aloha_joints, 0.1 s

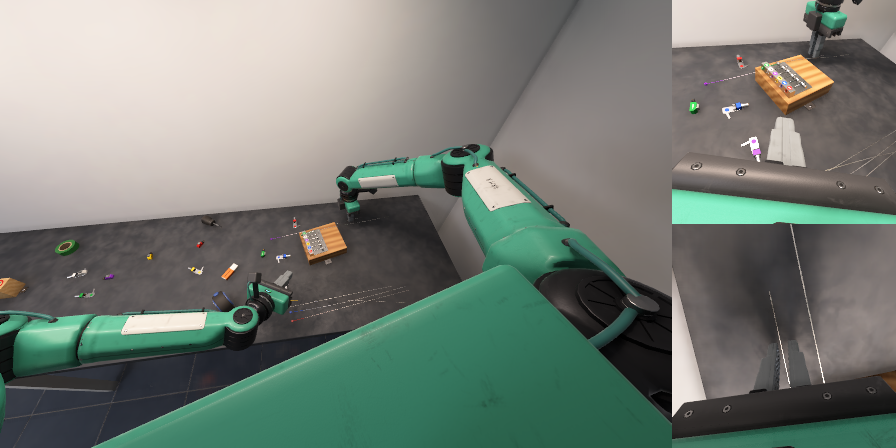R joints 73 35 -107 67 84 -63 -48, 668 -314 26, -2 -7 -100, -100 9 1, 11. L joints 64 33 -119 120 155 53 98, 460 -7 114, 65 -60 -47, -68 -73 0, 0. Torso joints 804. Base. Head -22 51. Camera 127 -29 749, 57 -23 -78, -38 -93 0
[1.118, 0.573, -2.077, 2.094, 2.714, 0.931, 1.704, 0.00, 1.282, 0.615, -1.874, 1.171, 1.464, -1.099, -0.846, 0.10, 0.804, 0.000, 0.000, 0.000, -0.386, 0.898]

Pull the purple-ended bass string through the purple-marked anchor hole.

[1.118, 0.573, -2.076, 2.093, 2.714, 0.931, 1.704, 0.00, 1.282, 0.616, -1.873, 1.171, 1.465, -1.098, -0.848, 0.10, 0.804, 0.000, 0.000, 0.000, -0.386, 0.897]
